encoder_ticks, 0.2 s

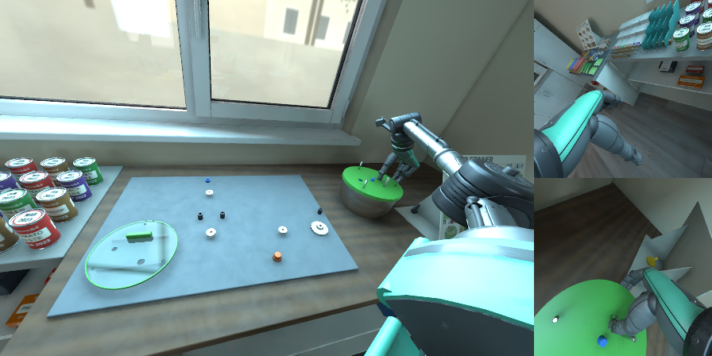R joints 88 84 -67 41 55 -86 70, 322 -827 127, 4 15 -99, -40 -90 -15, 69, tips 15 6 124, 23 90 125, 6 89 125, -10 43 56, -22 41 51. L joints 0 61 45 135 56 -108 43, 388 429 212, 0 0 -100, -86 -51 0, 96, tips 15 12 123, 21 -106 124, 4 -106 125, -13 -107 122, -28 -104 102. Torso joints 182. Base. Head -39 25. Camera 162 -58 466, 61 -57 -55, -62 -78 13
3048,3007,1282,2519,2677,1066,2842,69,15,6,124,23,90,125,6,89,125,-10,43,56,-22,41,51,2049,2744,2563,3581,2689,818,2539,96,15,12,123,21,-106,124,4,-106,125,-13,-107,122,-28,-104,102,182,0,0,2048,1604,2328

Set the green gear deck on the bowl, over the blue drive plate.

3048,3006,1282,2517,2677,1066,2841,75,15,1,124,23,94,125,6,94,125,-11,43,56,-22,41,51,2049,2744,2563,3581,2689,818,2540,96,15,12,123,21,-106,124,4,-106,125,-13,-107,122,-28,-104,102,182,0,0,2048,1604,2328
